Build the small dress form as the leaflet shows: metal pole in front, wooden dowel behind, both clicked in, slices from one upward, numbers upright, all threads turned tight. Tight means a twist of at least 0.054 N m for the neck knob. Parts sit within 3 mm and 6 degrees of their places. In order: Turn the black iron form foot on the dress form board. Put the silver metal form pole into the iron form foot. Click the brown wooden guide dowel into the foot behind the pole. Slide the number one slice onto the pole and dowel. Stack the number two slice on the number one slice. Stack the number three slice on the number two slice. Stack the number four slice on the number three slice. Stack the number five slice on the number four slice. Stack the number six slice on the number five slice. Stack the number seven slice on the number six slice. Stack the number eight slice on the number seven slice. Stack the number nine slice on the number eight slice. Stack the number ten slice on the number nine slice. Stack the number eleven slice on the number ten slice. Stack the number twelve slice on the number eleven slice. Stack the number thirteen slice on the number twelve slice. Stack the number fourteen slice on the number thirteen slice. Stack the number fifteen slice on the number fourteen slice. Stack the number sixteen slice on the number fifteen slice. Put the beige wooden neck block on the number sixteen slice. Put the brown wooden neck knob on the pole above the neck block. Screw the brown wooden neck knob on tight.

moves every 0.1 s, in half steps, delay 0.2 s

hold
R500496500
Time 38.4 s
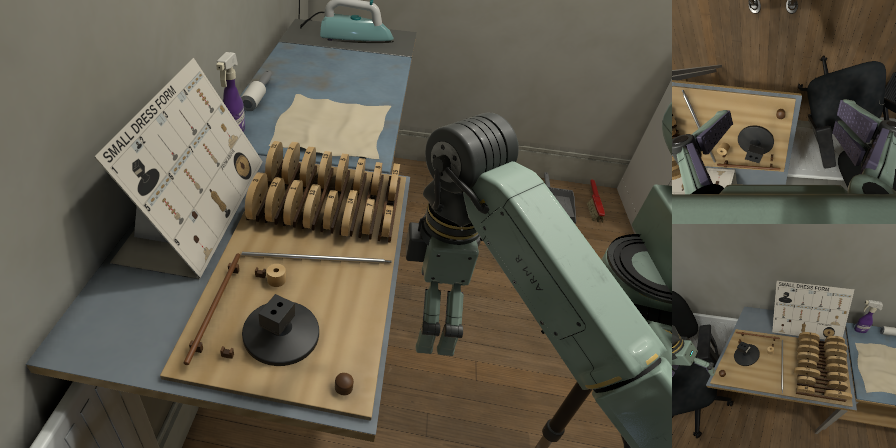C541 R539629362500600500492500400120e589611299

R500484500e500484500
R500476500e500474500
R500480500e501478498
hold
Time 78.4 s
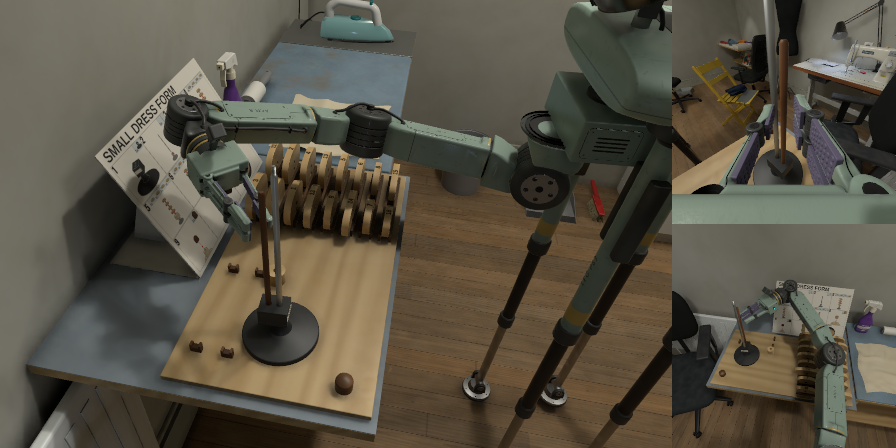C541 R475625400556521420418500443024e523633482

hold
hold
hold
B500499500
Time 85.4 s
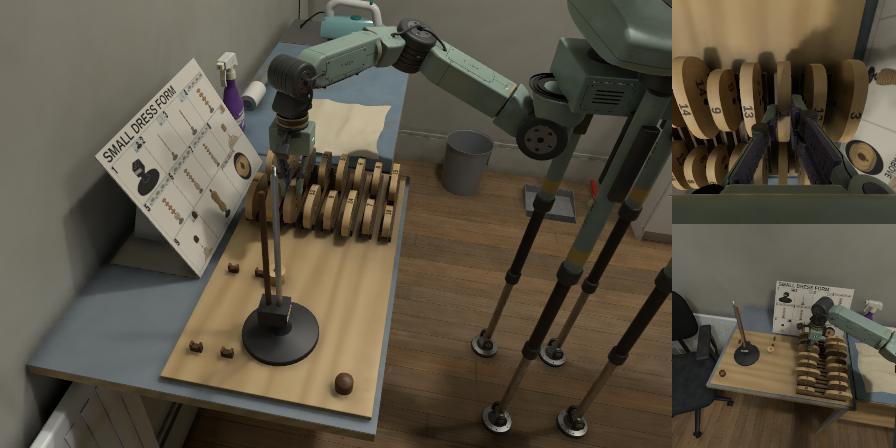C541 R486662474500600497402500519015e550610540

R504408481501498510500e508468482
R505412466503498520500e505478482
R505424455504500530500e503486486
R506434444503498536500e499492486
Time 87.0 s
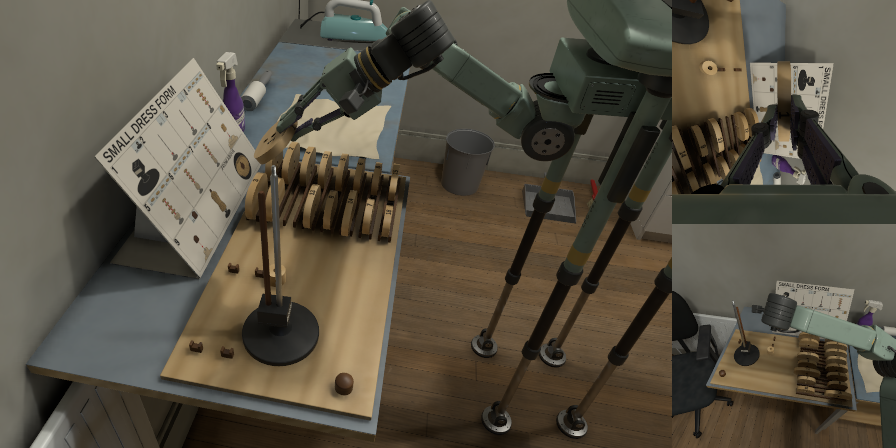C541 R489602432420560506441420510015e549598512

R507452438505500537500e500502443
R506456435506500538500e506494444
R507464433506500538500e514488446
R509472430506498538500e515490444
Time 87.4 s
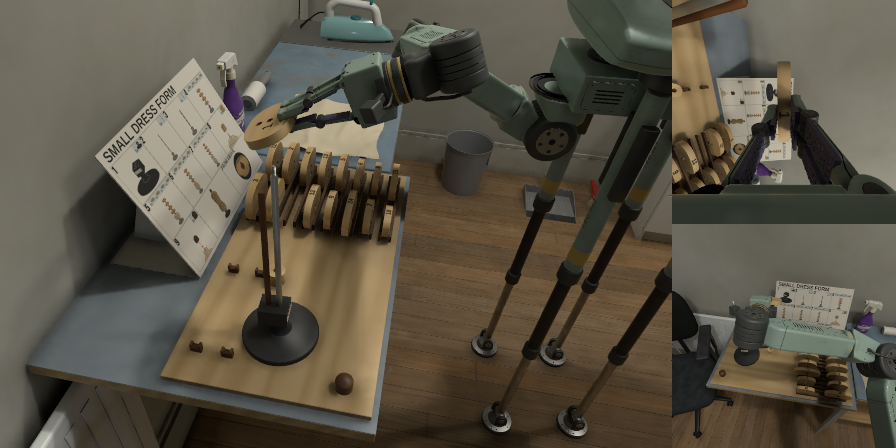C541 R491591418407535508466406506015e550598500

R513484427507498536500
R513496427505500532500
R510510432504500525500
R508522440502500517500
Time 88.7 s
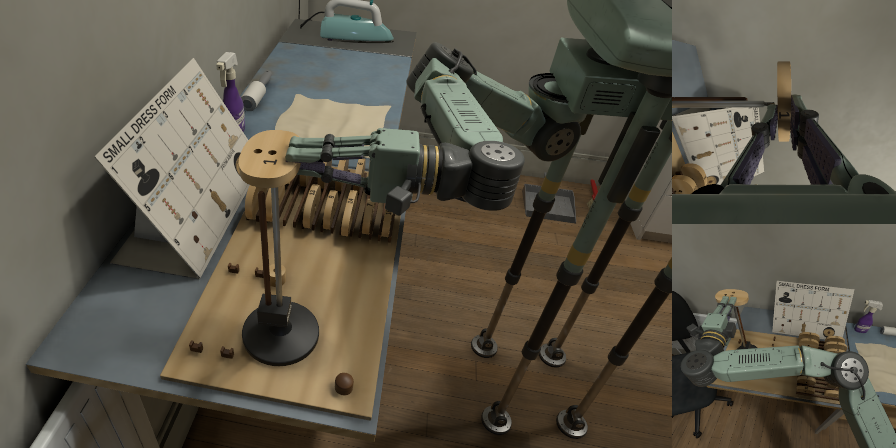C541 R495592392400500509500400500015e554600476

R500534500
R500540500
R499548502
R500560500
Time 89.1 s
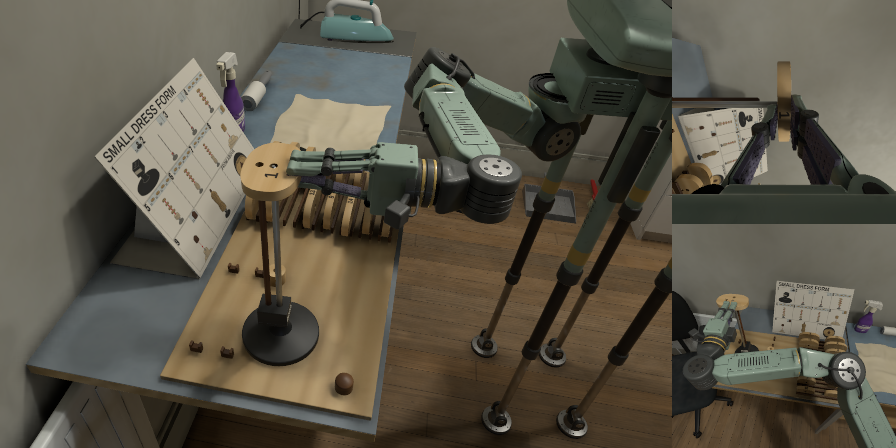C541 R495599391400500510500400500015e553603476

R500572500
R500578500
R500590500e491524495
R498604499e494524490
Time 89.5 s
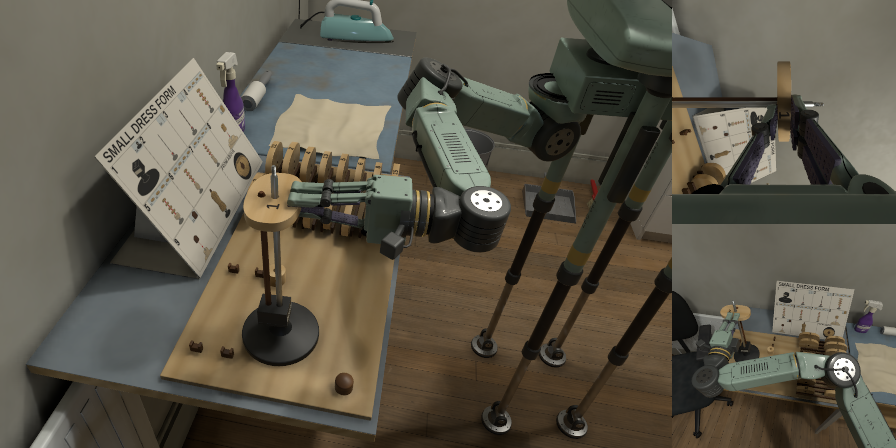C541 R495617391400500509500400501015e550609476

R500604500e497522485
R500606500e502516480
R500604500e504518477
R501602498e507520472
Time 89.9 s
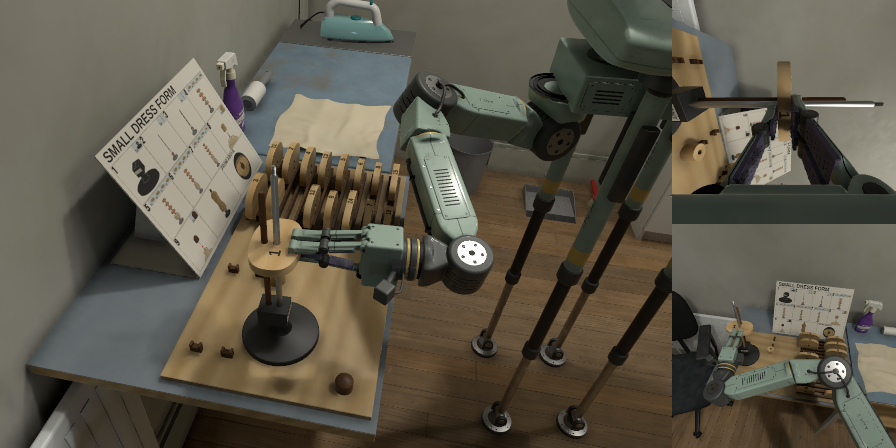C541 R495638391400499510501400500015e549614472

R500594500e505524475
R500578500
R500560500
R500538500501500498510e501514489
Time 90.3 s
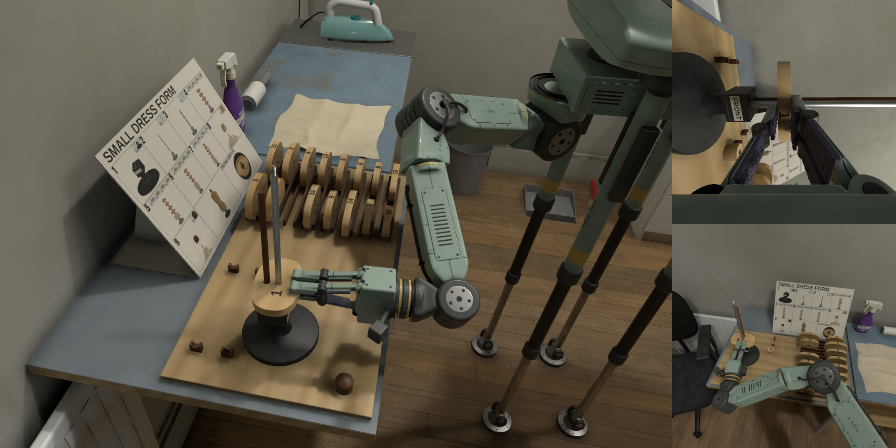C541 R495658391400500510500400500015e550620467

R500518500500500500505e504500493
hold
hold
hold
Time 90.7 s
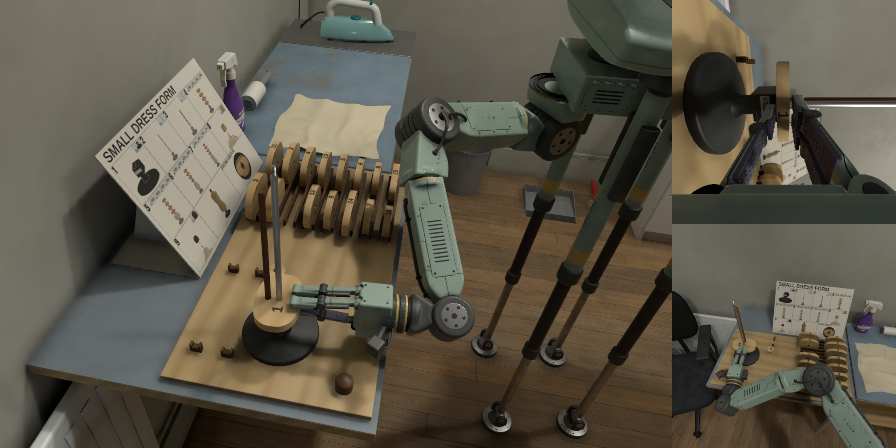C541 R495663391400500510500400501020e550622465

hold
R517500498
R535500499501500498510
R547498506500500496500
R550494521498500492500
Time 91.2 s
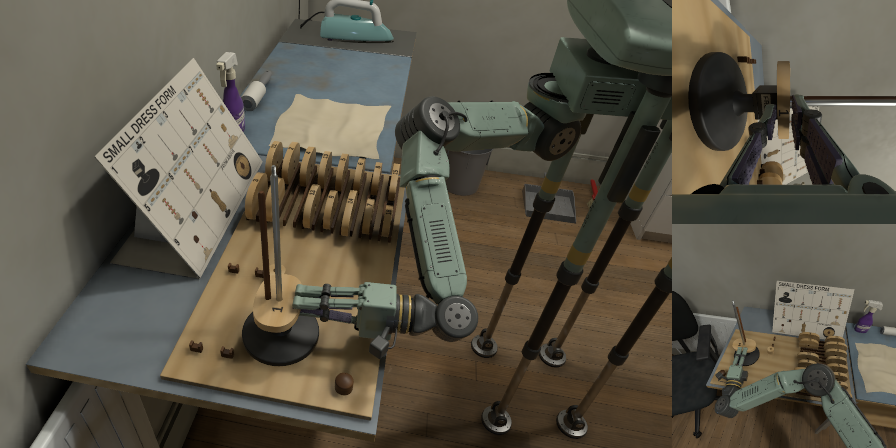C541 R498664391400500510500400500020e551621465

R536490554496500482500
R518486588495500472500
R504484603494500465500
R497484608494502462500
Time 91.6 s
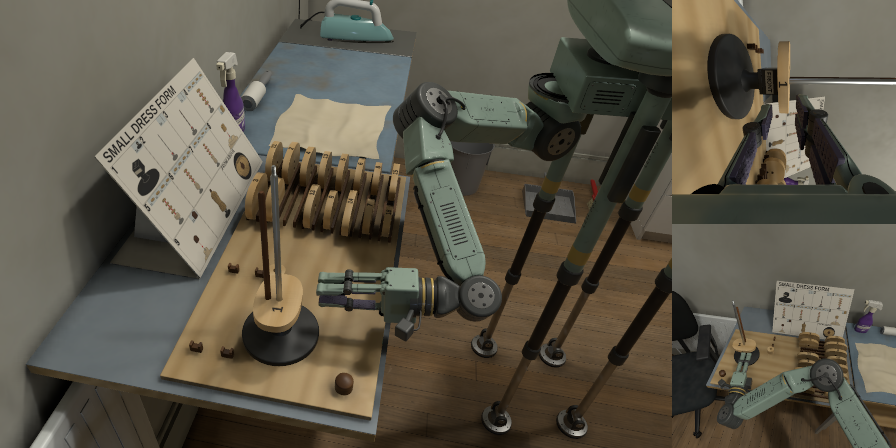C541 R507662402401513508487401503030e548614476

R490484604495502463500
R484484603495502463500e492486642
R478484605494502462500e494512647
R473486602494502462500e506514638
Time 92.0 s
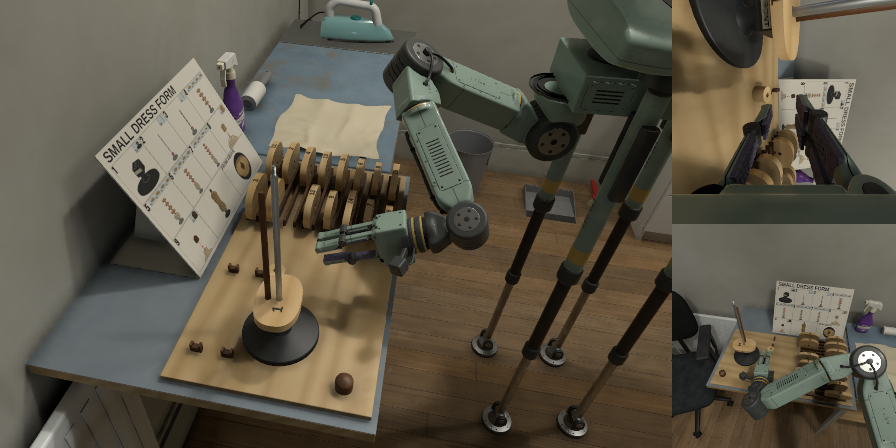C541 R505658425409541507460409507030e545607506

R471486601494502462500
R475486598494500462500
R471486601494500462500
R470486600495502463500
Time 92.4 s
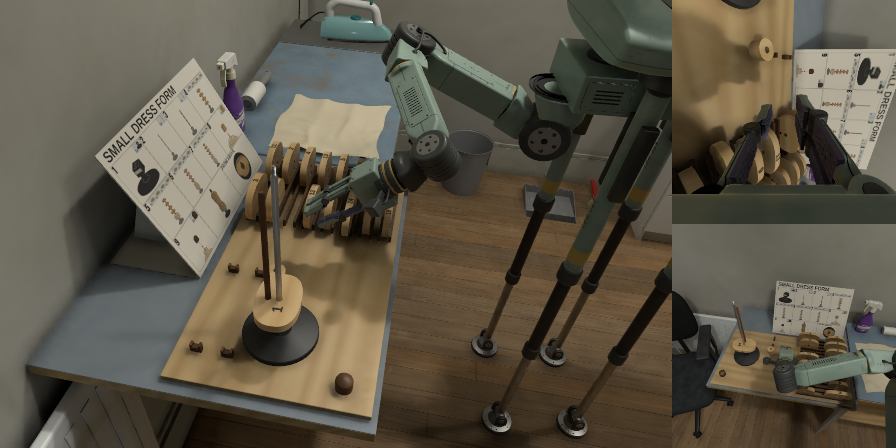C541 R500655447425565505435425511030e548609534

R471488598496502461500
R473490595495502463500
R472490599495502463500e521526553
R472490599495502463500
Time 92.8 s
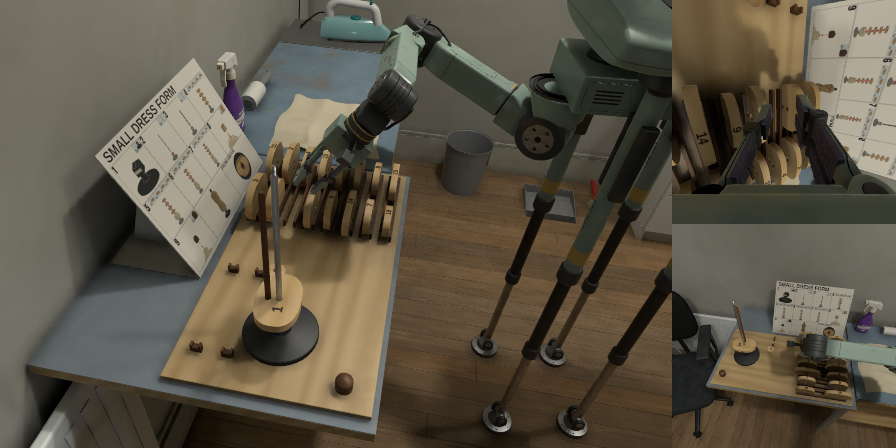C541 R494652469446584502417447514030e555613552

R473494597495502463500
R473496597498502462500e512500516
R473494597498502462500e508496507
R473496595497502464500
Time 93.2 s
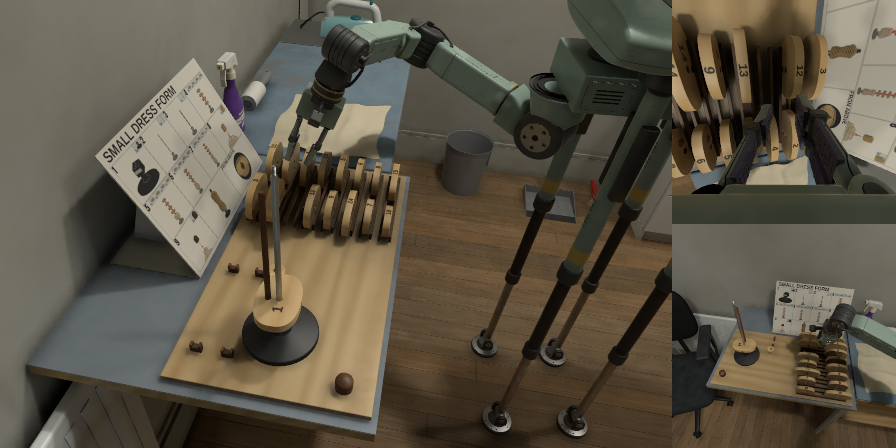C541 R488651491473596499405473517030e558616559

R476514585497502469500
R480534569498502474500
R488550542502502485500e496514500
R498558512e503516511
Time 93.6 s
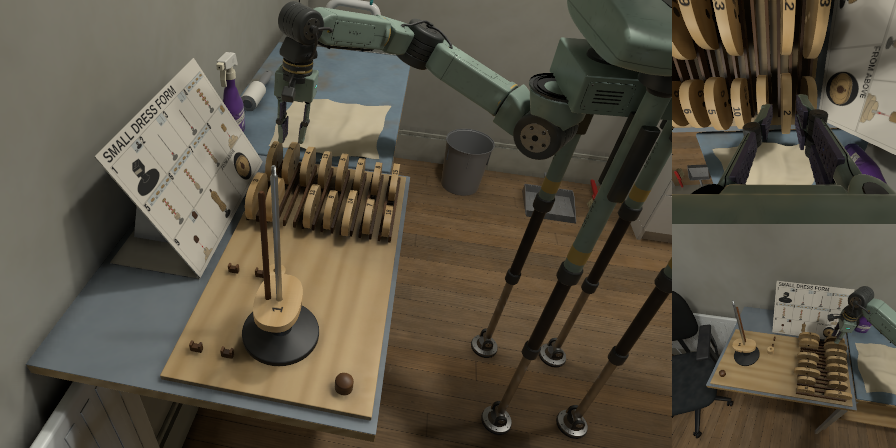C541 R483653510497600496402498518030e557619558

R500550500502500501500e501516510
R500536500e499514506
R500520500
hold
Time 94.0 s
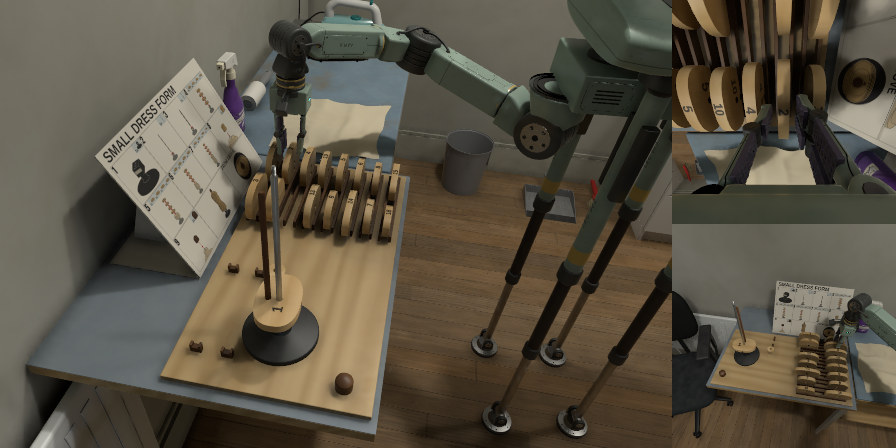C541 R482664511499600497402500518030e557622560

hold
hold
hold
R500500500500500500470
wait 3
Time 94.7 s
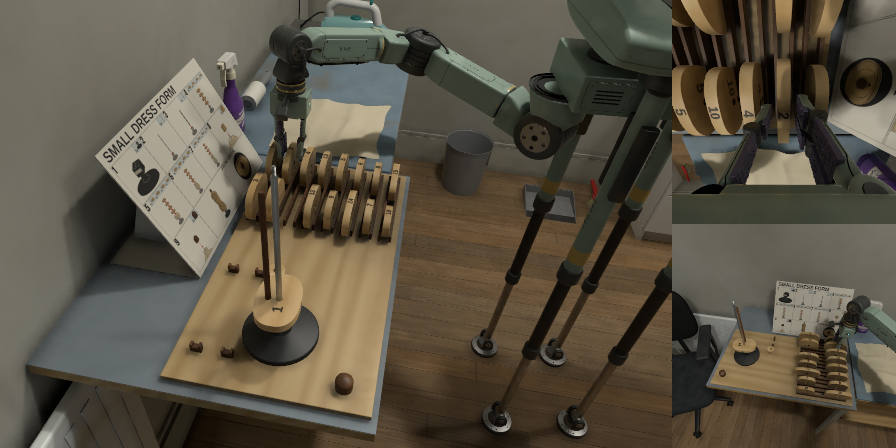C541 R482665511499600497402500519027e557622561

hold
hold
hold
hold
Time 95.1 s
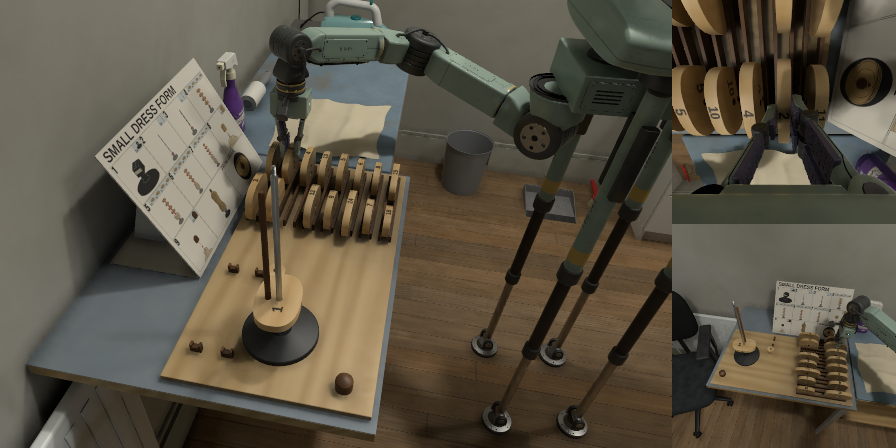C541 R482665511499600497402500519015e557622561

R500492500
R500476500
R501452498
R501428498
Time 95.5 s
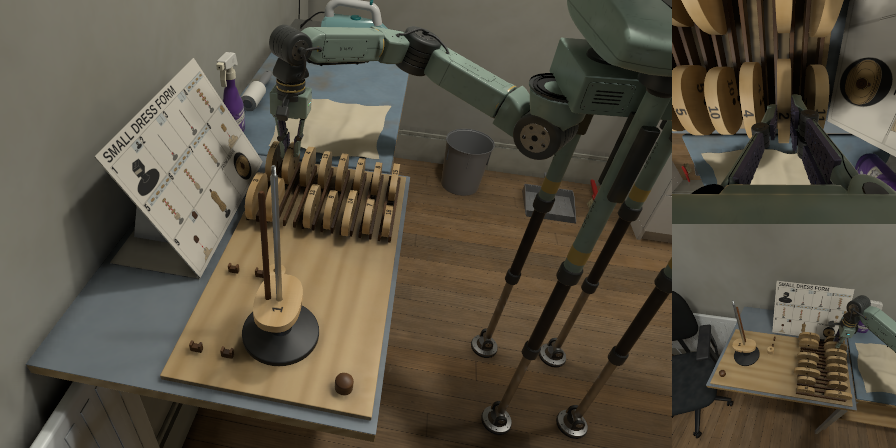C541 R482663511499600497402500519015e557621560

R501416489501500503500
R504410472501500510500
R505418450503498520500
R507428430504498530500
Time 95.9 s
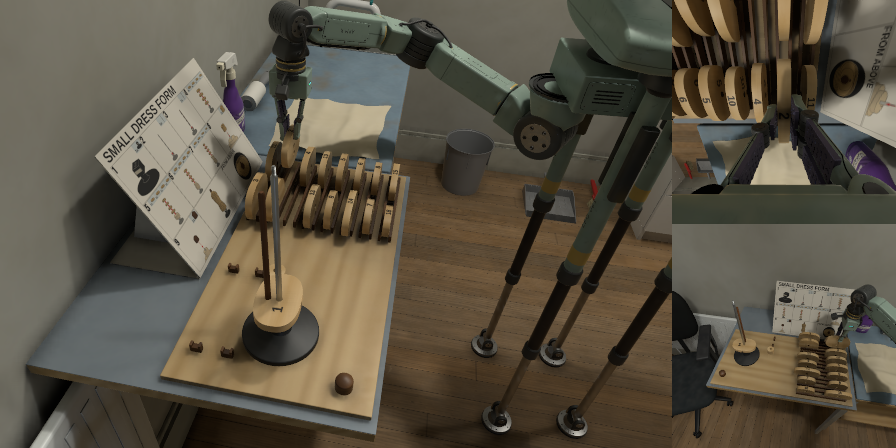C541 R482647510497600497402498519015e558612556

R507440422504500534500
R508440415504498534500
R507444417502498533500e497482480
R507444417503498536500e489492475
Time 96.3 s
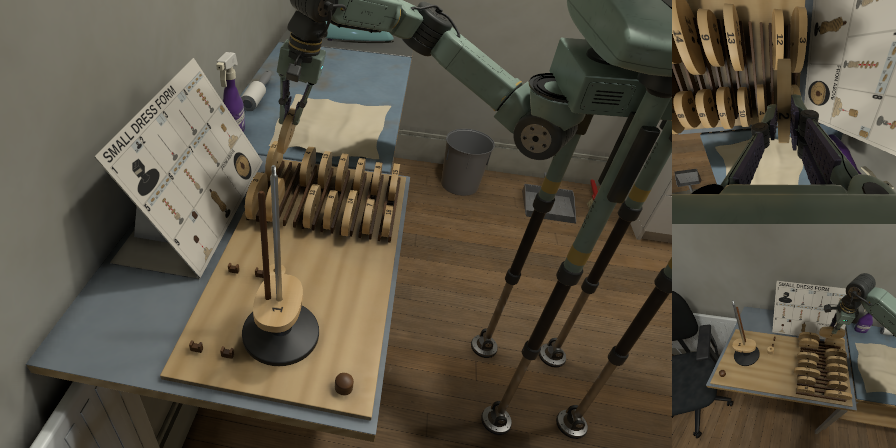C541 R484632494475597500405475517015e560603552

R505448416504498534500e482496467
R506446414504498534500e482492458
R506446414503500536500e479494452
R504446418505500537500e480494450
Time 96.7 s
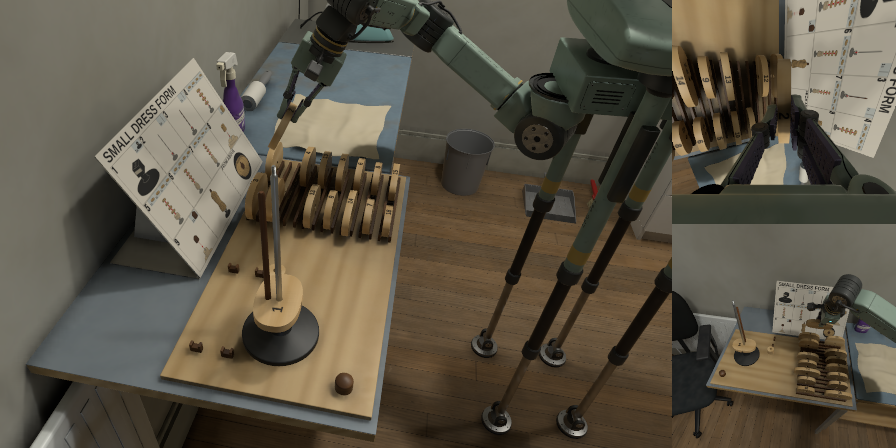C541 R485620475451587503414451515015e557601545

R505446416505498537500e485484444
R507448417506498535500e484490438
R506448414506498535500e482492433
R506450414505500537500e481498428
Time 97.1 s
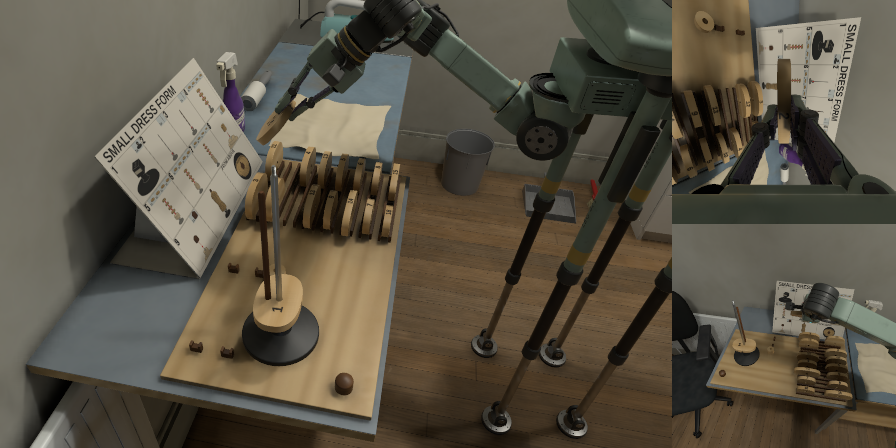C541 R486608457429570505431429512015e553599532

R507450417505500537500e488496427
R507452413507498536500e487502420
R510456412507500536500e495496422
R511462410505500537500e505486425
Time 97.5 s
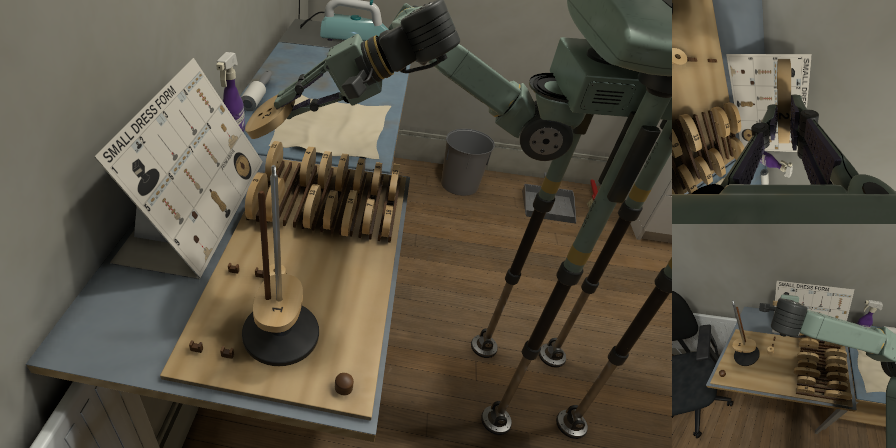C541 R488596438413548508452412508015e549598515

R513466407505498537500
R514476405506500535500
R517488404505500532500
R518498405506498531500
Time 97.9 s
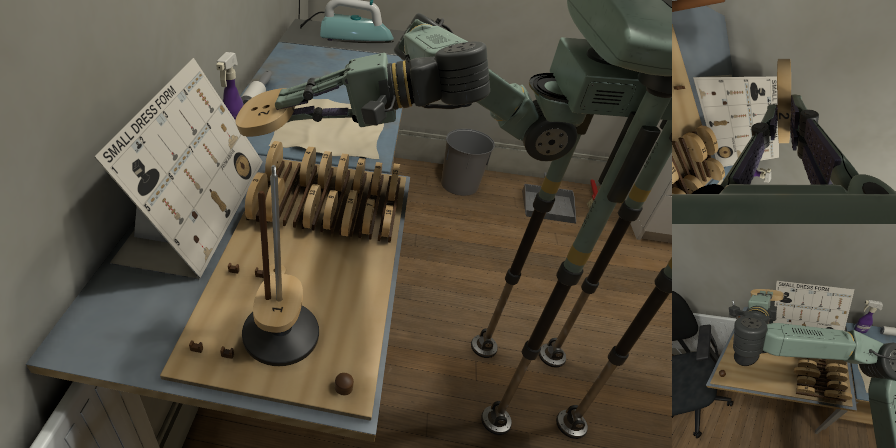C541 R491588417403523509478403504015e551595497

R516508417505498524500
R512518433503500515500
R508522452501500507500
R505520466
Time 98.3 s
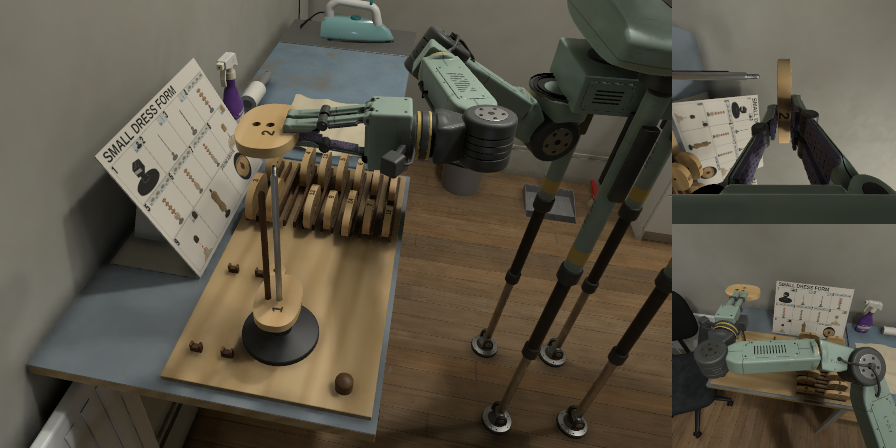C541 R494588398401502510498400500015e554597480

R503514479
hold
R500502500
R499500502
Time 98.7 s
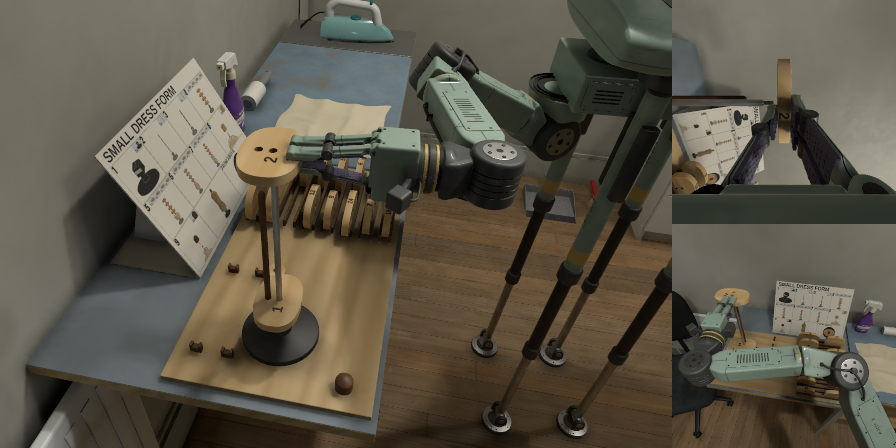C541 R495592391401500510500400500015e555599475

hold
R500506500
R499516502
R498526503
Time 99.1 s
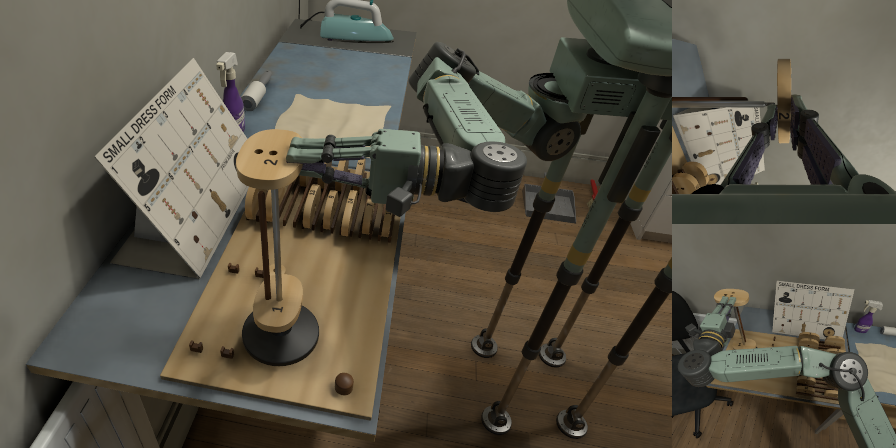C541 R495592391401501510499400500015e555599475

R499532502
R500540500
R500548500
R500556500e484530500
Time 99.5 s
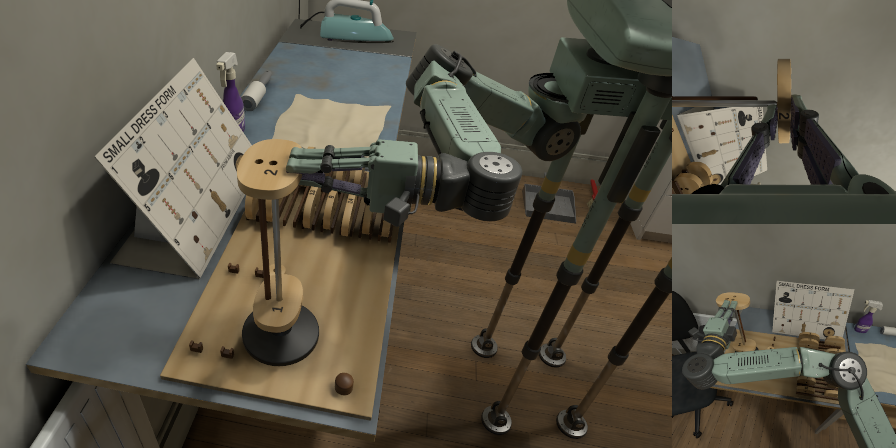C541 R495598392400500510500400500015e553602476

R498562499
R498572499
R500584500e491526495
R500598500e496518495
